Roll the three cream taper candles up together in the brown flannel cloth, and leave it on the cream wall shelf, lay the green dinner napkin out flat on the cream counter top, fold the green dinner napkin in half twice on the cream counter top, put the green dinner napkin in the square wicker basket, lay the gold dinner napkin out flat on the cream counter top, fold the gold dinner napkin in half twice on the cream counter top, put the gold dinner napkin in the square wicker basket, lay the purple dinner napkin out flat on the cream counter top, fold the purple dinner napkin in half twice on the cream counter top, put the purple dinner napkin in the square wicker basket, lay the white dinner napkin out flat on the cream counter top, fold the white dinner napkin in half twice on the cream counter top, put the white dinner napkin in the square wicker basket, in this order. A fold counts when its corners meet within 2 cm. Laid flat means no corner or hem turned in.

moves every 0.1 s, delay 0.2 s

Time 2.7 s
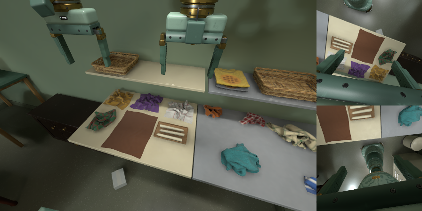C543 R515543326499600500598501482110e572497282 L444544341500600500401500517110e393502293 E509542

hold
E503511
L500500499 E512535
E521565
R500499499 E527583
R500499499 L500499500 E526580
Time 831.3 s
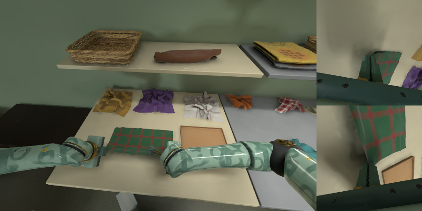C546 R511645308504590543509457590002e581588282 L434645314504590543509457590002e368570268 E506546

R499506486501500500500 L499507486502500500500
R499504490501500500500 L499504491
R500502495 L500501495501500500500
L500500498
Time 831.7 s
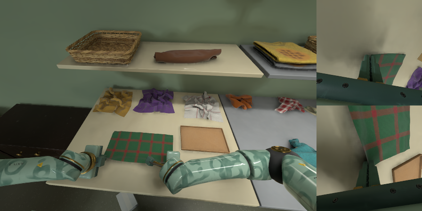C546 R511648301504589545509455589002e580592279 L433649307504589545509455589002e367571264 E506546

hold
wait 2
R500499500500500500513 L500499500500500500513
R500498500500500500528 L500498500500500500528
R500496499 L500497499
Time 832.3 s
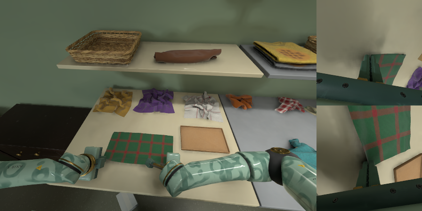C546 R511648300504589545509455589002e580593279 L433649306504589545509454589002e367571264 E506546

R500497497500500499503 L499499495499500500503
R500496499500500500500 L499498497498500500500
R500495500498500500500 L500496499497500500500
R500490501495500500500 L501491500495500500500
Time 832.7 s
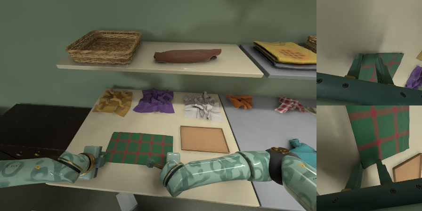C546 R511647300505589545509455589032e579592279 L433648307504589546509454588032e367571263 E506546

R500485500492500501500 L500485500493500501503
R500479500490500501500 L500479500490500501500
R501476501489500501504 L500475500489500501500e499485511
R500478500488500501500 L500478500488500501500
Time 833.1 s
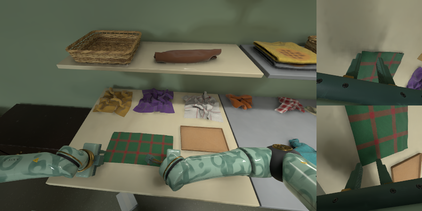C546 R511643300504592539509461592032e580590281 L433644306504592539510461591035e366569265 E506546

R500484499489501501503 L500483501488501502504
R498491499493506501500 L502490503492507502500
R497497499497513502503 L504495507496513502504
R494500499499516503500 L505498510497515503500
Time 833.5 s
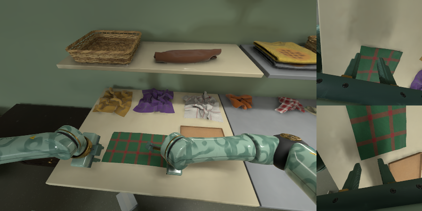C546 R511634300502597523511477597039e581583285 L433635307502597523511477597039e366563269 E506546

R492500499500517503503 L508498514497516503503
R489500499500517503500 L510498517497517503500
R487500499499517504503e488504501 L511498518498518503503
R486500499499517504500 L513498519498518502500
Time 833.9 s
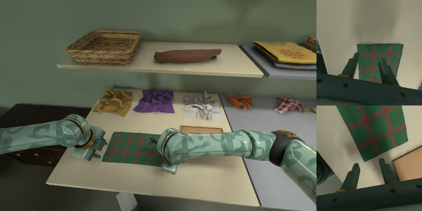C546 R508633300503598520532480593045e578583287 L435634311503599517532483593046e369564274 E506546

R485500498500517504503 L514498519497518502503
R484500499500518503500 L514498519498517503500
R484500499499518503504 L514499518498517503503
R485500500500517504500 L514500515498517503500
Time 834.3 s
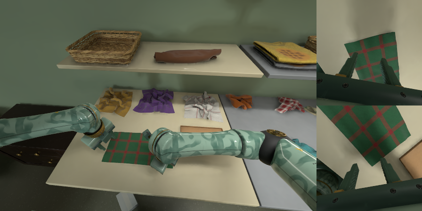C546 R502634300503598519556483581051e572584288 L441633319503599512556489582052e375567282 E506546

R486500500500516504500 L514499513498517503503
R486500500500516504500 L515500511498517502500
R485501501500516503505 L516501509499516501503
R483502502500516503500 L518502509499516500500
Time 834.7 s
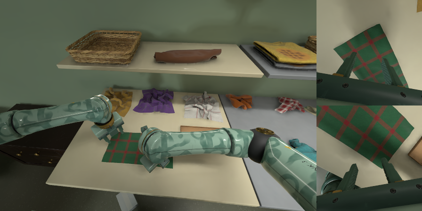C546 R495634300502598517576487564055e566583290 L447633326501600507576495565058e383569290 E506546

R482502502500516503503e482504499 L520503508499517500500
R481502503501517503500e481505498 L523504508499517501500
R481503503501517503500 L523505508499517501505
R481503503500516503500 L523505507499517501500
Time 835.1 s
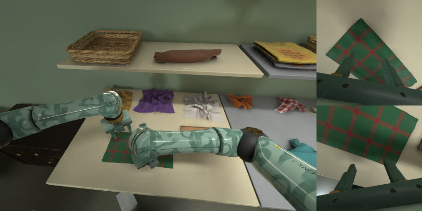C546 R488635301502599517590490543063e559584290 L455634330501600505590497544061e390571295 E506546

R481503503500516504505 L523505506499516500503
R483503503501515504500 L521505506500515500500
R484503502501515503503 L520505505500515501500
R486502502500513502500 L517504504499514501500
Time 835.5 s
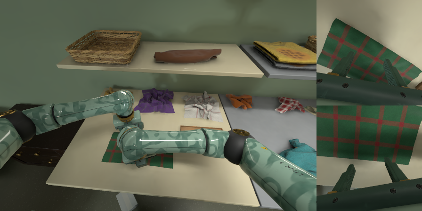C546 R480636303502599517598494519068e550585289 L465637333501600502598499520069e400574300 E506546

R489502502500512502503 L514503504499513500505
R492501501501511503500 L510502502500511500500
R495501500501509502500 L507502500500509500500
R498500500500505501500 L504500500500505500500
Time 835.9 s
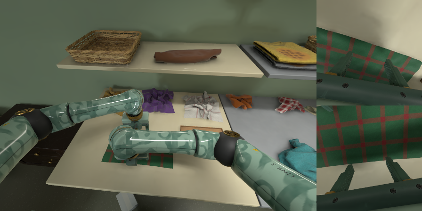C546 R474638304503599516600498498074e544585288 L472639335500600500600500498074e408576303 E506546

hold
hold
hold
R500503500 L500504500
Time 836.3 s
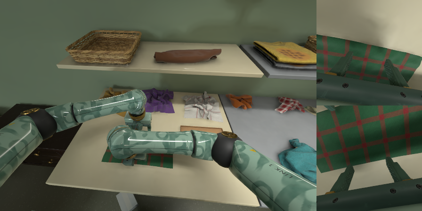C546 R473638304502599517599500490074e543586288 L474639336500600500599500490074e410576304 E506546

R500507500 L500508500
R500512501 L500512500
R501515501 L500515501
R501516501 L501516501
